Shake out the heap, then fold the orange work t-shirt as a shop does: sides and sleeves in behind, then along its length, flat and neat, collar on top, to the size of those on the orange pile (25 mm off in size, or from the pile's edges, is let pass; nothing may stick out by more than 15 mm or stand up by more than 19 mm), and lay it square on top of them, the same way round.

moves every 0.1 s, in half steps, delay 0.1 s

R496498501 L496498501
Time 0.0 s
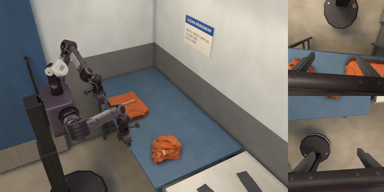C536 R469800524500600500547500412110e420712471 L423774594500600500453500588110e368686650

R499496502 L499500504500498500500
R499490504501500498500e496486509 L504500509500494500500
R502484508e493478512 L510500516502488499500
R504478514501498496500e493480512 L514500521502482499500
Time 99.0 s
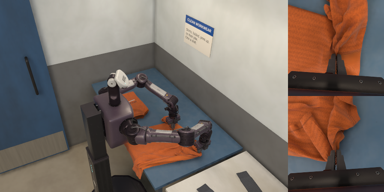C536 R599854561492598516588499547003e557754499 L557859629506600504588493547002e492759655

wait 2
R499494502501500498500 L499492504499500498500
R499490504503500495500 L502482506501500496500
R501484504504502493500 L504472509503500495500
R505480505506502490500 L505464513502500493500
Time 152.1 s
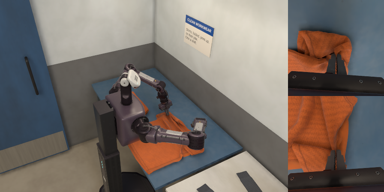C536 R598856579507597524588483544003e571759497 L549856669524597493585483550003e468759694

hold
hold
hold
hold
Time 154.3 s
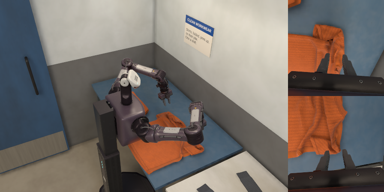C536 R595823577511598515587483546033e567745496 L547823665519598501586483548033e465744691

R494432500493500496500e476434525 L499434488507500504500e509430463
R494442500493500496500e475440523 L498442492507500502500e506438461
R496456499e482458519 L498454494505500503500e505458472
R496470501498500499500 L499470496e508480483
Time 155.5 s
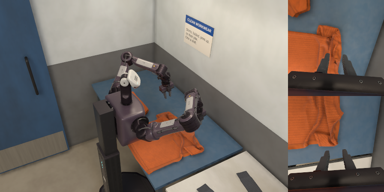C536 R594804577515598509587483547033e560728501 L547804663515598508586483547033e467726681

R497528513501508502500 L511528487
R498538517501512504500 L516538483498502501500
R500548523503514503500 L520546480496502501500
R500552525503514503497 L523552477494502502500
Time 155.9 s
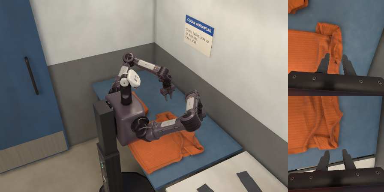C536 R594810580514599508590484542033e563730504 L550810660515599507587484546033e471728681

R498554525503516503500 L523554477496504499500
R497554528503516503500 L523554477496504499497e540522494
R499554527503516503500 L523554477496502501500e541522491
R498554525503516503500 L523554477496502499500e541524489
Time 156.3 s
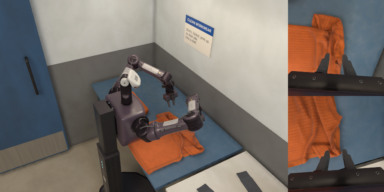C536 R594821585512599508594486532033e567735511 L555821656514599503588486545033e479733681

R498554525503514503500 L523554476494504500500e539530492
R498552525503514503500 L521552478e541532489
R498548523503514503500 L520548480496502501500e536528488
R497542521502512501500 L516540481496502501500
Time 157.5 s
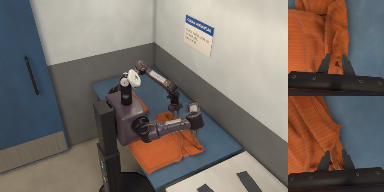C536 R594843596509599510599490511030e572745522 L565843647513599496590490542030e493743677

R497514505498506501500 L495508503501500502500
R500518506498510501500 L495510503
R500522508499512502500 L495512503499500502500
R498524509497512503500 L493512504
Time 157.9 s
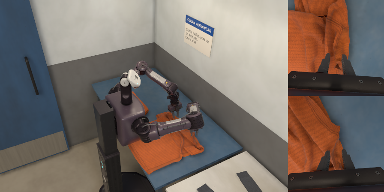C536 R595847597509599508599491505030e573747525 L564845648512599496590491542030e493744677

R498524509496510501500 L493514504499500502500
R498526507498510501500 L493516504
R497528503 L494518502
R498528501 L496520499
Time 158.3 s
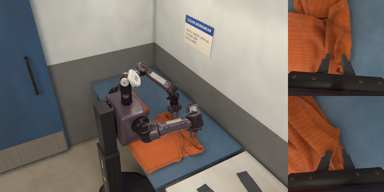C536 R594853599508600505600492497030e574750530 L563849649510599495590493542030e493746678

R499524498500500500500 L498520499
R499520498 L498518499
R498514499500500500497 L499512498
R498510499500500500508 L499508498
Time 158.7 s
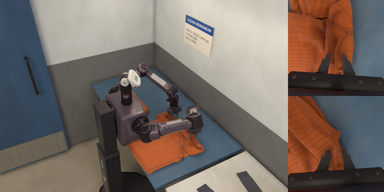C536 R595858599508600505600492497030e575754531 L563853649510599495590493542030e494749678

R498506501 L498504501
hold
R498500499 L498498501500500500497
L498498499
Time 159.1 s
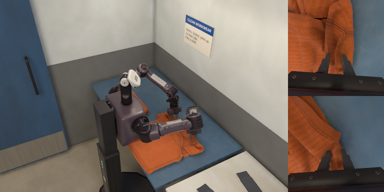C536 R595859600508600505600493497028e575755532 L563854649510599495590493542030e495749678

hold
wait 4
R499500498500500500493 L498500499500500500495
hold
hold
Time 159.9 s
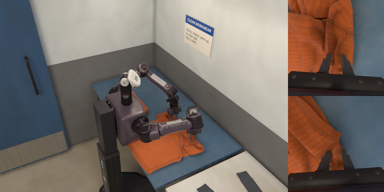C536 R595859599507600505600493497028e575755531 L563854649510599495590493542027e495749678

L500498500
hold
hold
R498500501500500500495 L498498499500500500495
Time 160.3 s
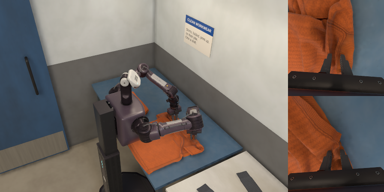C536 R595860599507600505600493497022e575755531 L563854649510599495590493542022e495749678

R500500500
R502498499500500500495 L498498499500500500495
L498498501500500500497
R501500498
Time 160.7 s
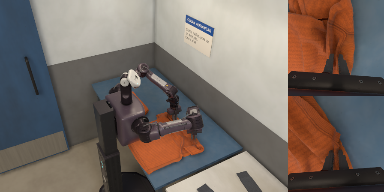C536 R595859600507600505600493497012e575755532 L563854649510599495590493542012e495749678

R501500498
R502500499499500498494 L499500498500500500488
R504500499499500498494
R504500499
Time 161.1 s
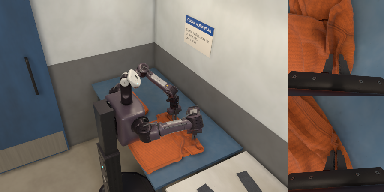C536 R595860600508600505600493497005e575755532 L563854649510599495590493542014e495749678

L498498499
hold
R499498498500500500490
hold
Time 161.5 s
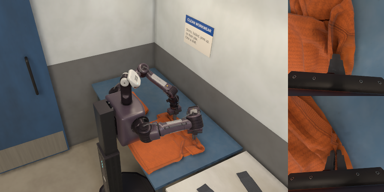C536 R596860600508600505600492497005e575755532 L563854649510599495590493542000e495749678

hold
hold
R498500499
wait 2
L498498501500500500533
hold
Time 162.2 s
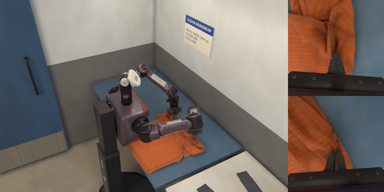C536 R596859599508600505600492497004e575755532 L563854649510599495590493542000e495749678

hold
hold
hold
hold
hold
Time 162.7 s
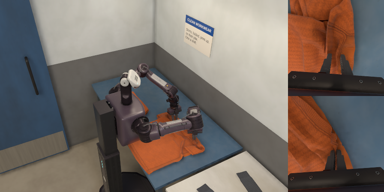C536 R596859599508600505600492497004e575755532 L563854649510599495590493542029e495749678

hold
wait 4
L498502499
L499504498
L499506498
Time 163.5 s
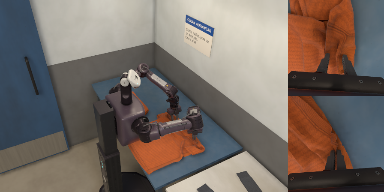C536 R596859599508600505600492497004e575755532 L563854649510599495590493542033e495750678

L500508500
L500510500
L499512498
L499512498
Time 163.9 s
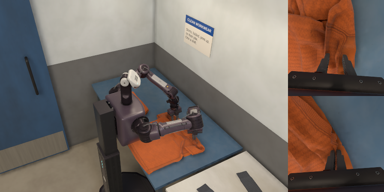C536 R596859599508600505600492497004e575755532 L563857649510599495590493542033e496751678

L500510500
L500506500
L500504500501500498500
hold
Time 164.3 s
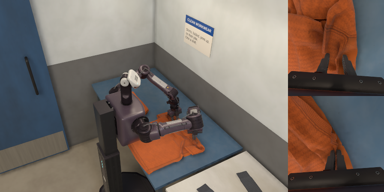C536 R596860599508600505600493497004e575755532 L564859649510599495590493542033e496752678

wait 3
L498498499500500500490
L498498499500500500490
L498498499500500500490
hold
hold
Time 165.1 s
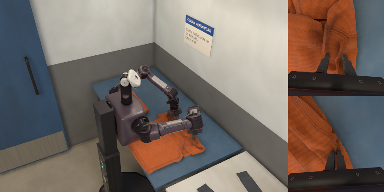C536 R596859599508600505600493497004e575755532 L564859649510599495590492542030e496752678

L500500500500500500503
L500500500500500500495
hold
L498498499
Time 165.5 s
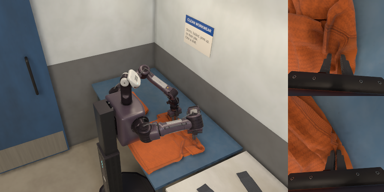C536 R596859599508600505600492497004e575755532 L564859649510599495590493542023e496753678

hold
hold
hold
L498498501500500500493
hold
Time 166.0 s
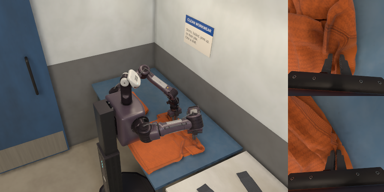C536 R596859599508600505600492497004e575755532 L564859649510599495590493542018e496753678

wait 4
L498500499500500500494
L498500499500500500494
L498498499500500500494
Le505496495
hold
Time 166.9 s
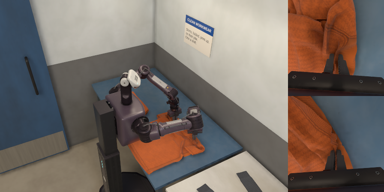C536 R596859599508600505600493497004e575755532 L564859649510599495590493542011e496753678

hold
L498500499
hold
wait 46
R502492499501498498500e498492507 L502490501502498499500
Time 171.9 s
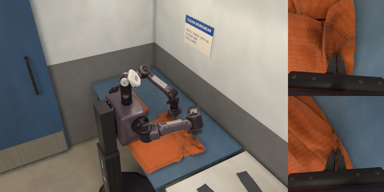C536 R596859599508600505600492497004e575755532 L564859649510599495590493542002e497752677

R504482501 L507478502503496497500
R507470502503496495500 L510466506507494494500
R509460502502494493500 L512456507509490494500
R513450503502492491500 L517444508509488494500
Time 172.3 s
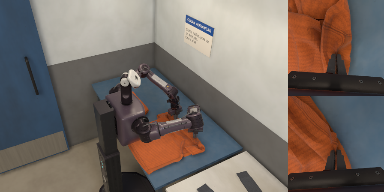C536 R597856600510599506600490499004e574752531 L565855650512599498589490544002e496750677

R516446504503490489500 L521440509511486493500
R518448506503492489500 L524442514512486491500
R525452508505492486500 L529448515510486489500e508476481
R539464515506492482500 L543466522509484485500e511488485
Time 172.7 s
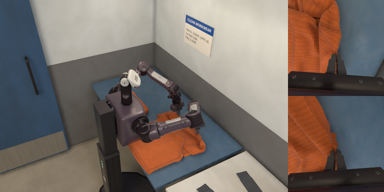C536 R602844601518598510598482506004e573746528 L571841653519598509582479553002e495744675

R551476520507492480500 L557484527507484480500e514506490
R557480522509494479500 L561492529507484478500e514512492
R557484520509494479500 L560494532506484476500e516514492
R553496519509494479500 L555502529507486478500
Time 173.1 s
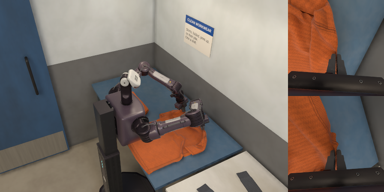C536 R614838606531593517594467510004e572744528 L584838659532593517571465561002e498743673

R546512519510496481500e510534506 L550516524505490480500
R544526519508496481500e511542510 L549528522506494482500
R542536518506496484500e511546512 L545536523506496484500e518554499
R538534517507498486500e511550510 L539534521504496484500
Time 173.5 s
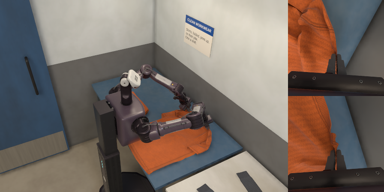C536 R625842610543587523588454511004e574749528 L596842665543587523561453564002e501748671

R532530512505498486500 L532530519505496486500
R523520509503498489500 L524520512504498491500
R514512507504500493500 L515512509502498493500
R505506503 L507504504
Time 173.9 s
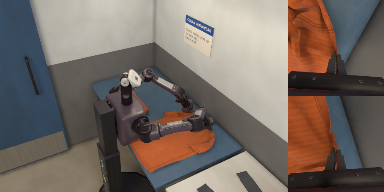C536 R632849613550582527584446510004e575757530 L603849669549583527555447564002e504756671

L500500500501500498500
hold
L496498501
hold
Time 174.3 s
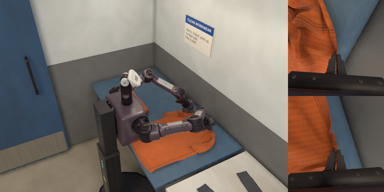C536 R632849613550582527583446509004e575758530 L603849669551582528554445564002e505757671

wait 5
R500502500 L498502501
R500506500 L500506500498500501500
R500512500499498502500 L501512502499500502500
R501516502 L501516502499500502500
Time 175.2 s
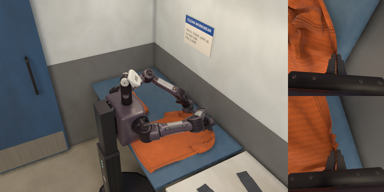C536 R632850613550582527583446509004e575759531 L604850669550582527554445564002e505758671

R502518501499500502500 L501520502499500502500
R502520501497500503500 L501522502497500503500
R501520502 L501520504e507530496
R500516500499500502500 L501518502499500502500e507534496
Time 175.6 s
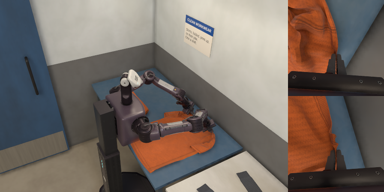C536 R633855614548584526585448511004e575761533 L604855670548584526555448565002e506761670

R500512500 L499514502e506520492
R500508500 L498508501e510512491
hold
hold
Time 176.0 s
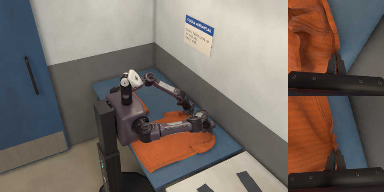C536 R634858614547585526585449511004e575763535 L605858670547585525556449566002e507765669

hold
hold
R498498501498500501513 L498500501498500501515
hold
hold
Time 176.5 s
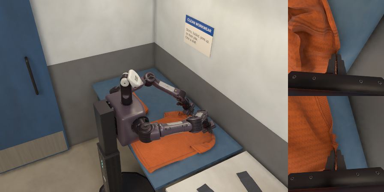C536 R634858614547585525586450512004e575763535 L605858670547585525556450566002e507765669

hold
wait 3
R498498499
hold
hold
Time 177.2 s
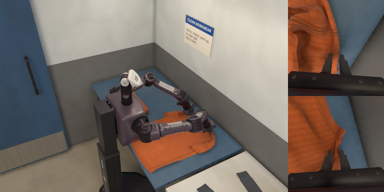C536 R634858614547585525586450512017e575763535 L605858670547585524556450566017e507765669

hold
R498496499 L496496499
R495486497 L493486498501500502500
R492472494501500502500 L489472497
R487456489 L484454496501498502500
R481444484499500502503e498468486 L478442495499498504503
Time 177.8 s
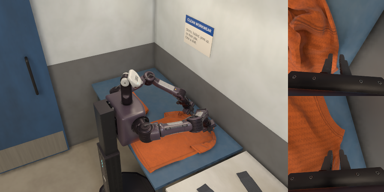C536 R633854613546585525586450512017e575762534 L603854670546585525557451566017e506763670

R477434477495498505500e495458483 L466434496498502507500
R472432470494494508506e493456475 L455432501498504509506
R469436461492492510500e493462467 L443434504497508511500
R467440453490490511509 L437438506495510514509
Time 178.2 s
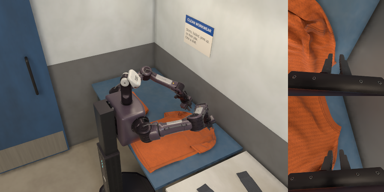C536 R628840608541588524588454516023e574752527 L596840669542588523560454565018e501754674

R465440453490490511500 L434442507497510513500
R465442451490490509504 L434442507497510513504
R465442451490490509500 L434440507496510516500
R465440451490490511503 L434440507496510516503
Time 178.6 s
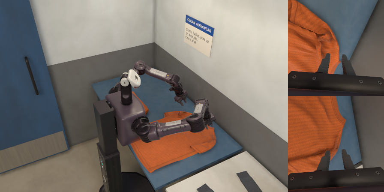C536 R621827597533592520589462526030e572744517 L582827671535592517569462561030e490745681

R465440451490490511500e483468473 L434442507497510513500e461466508
R465442451490490511504 L434442509497510513504
R467442451490490511500 L432440509498510515500e461464502
R467440453490490511503 L432440507496510516503e461454494
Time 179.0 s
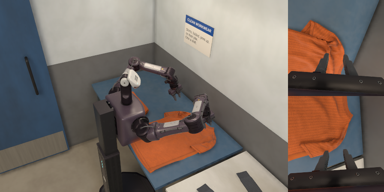C536 R613814586525596516589471535037e568737508 L567814673526596513577471557037e479738684

R465440453490490511500e479468485 L434440507495510514500e459446486
R467442453490490509503e470458489 L436442506497510513503e461454485
R469446454490490509500e466452495 L440446507497508513500e467460484
R471454462492492508500e470458497 L448454507497508511500e473464482
